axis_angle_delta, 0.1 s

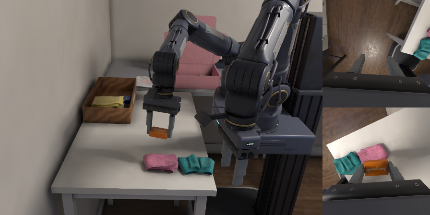R 416 274 893, 5 14 -99, 95 -31 1, 59. L 256 559 957, 0 -1 -100, 16 -99 1, 59. Base. Camera 440 1113 1371, -3 -91 -42, -100 2 3

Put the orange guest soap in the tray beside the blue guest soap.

right position: 0.9 -4.1 1.2; rotation: -0.03 0.11 -0.99 5.0; gripper: 5.7
left position: 0.0 0.0 0.0
base: 0.0 0.0 0.0
